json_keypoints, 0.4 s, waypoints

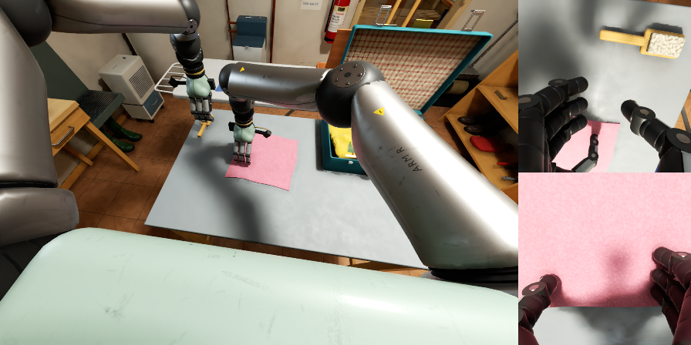R 566 124 20, 0 0 -100, -100 8 0, 100, tips 0 -60 145, 23 58 147, 0 57 146, -23 58 147. L 635 284 133, 0 1 -100, 100 3 0, 34, tips 0 27 145, 23 -26 147, 0 -25 147, -23 -26 147. Base. Head 8 58. Camera 124 12 575, 52 7 -85, 14 -99 0
{"right": {"points": [565.8, 124.8, 140.0, 625.5, 119.6, 20.0, 506.2, 129.3, 19.9], "thumb": [0.0, -60.1, 144.6], "index": [23.0, 57.8, 146.6], "middle": [0.0, 57.2, 146.0], "ring": [-23.0, 57.6, 147.3]}, "left": {"points": [635.3, 283.0, 252.6, 662.2, 284.4, 132.6, 607.9, 283.0, 132.7], "thumb": [0.0, 26.5, 144.6], "index": [23.0, -25.8, 146.8], "middle": [0.0, -25.5, 146.6], "ring": [-23.0, -25.6, 146.6]}, "base": [0.0, 0.0, 0.000], "head": [0.140, 1.013]}

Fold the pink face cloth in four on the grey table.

{"right": {"points": [565.6, 124.2, 148.1, 625.1, 118.9, 28.5, 507.6, 128.7, 27.8], "thumb": [0.0, -59.8, 145.4], "index": [23.0, 56.8, 146.6], "middle": [0.0, 56.3, 146.5], "ring": [-23.0, 56.9, 146.9]}, "left": {"points": [635.5, 279.7, 249.3, 662.4, 281.1, 129.3, 608.0, 279.8, 129.4], "thumb": [0.0, 26.4, 144.7], "index": [23.0, -25.7, 146.8], "middle": [0.0, -25.7, 146.7], "ring": [-23.0, -25.9, 146.4]}, "base": [-0.1, 0.1, 0.000]}
